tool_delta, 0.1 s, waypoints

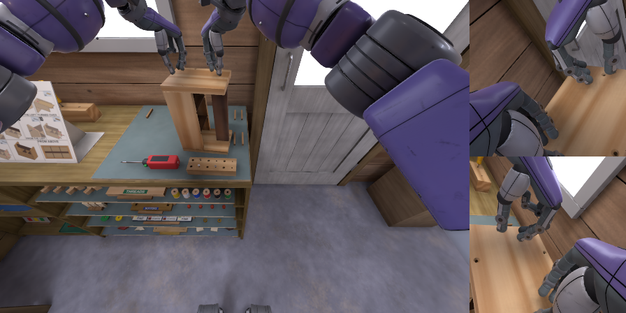R -56 177 505, 0 100 0, -57 0 82, 19, tips 17 27 126, 21 61 126, 4 61 125, -13 62 122. L -179 179 520, 0 100 0, -58 0 -81, 18, tips 19 -28 126, 24 -61 125, 6 -61 125, -10 -40 66. Base. Head 1 49. Camera 500, 0 75 66, 100 0 0

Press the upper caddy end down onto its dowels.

R500501501500500501496t498504499i499499499m500501500r500501500 L500499500500500500497t497497498i500500500m500499500r499500500 B500500500 E499500
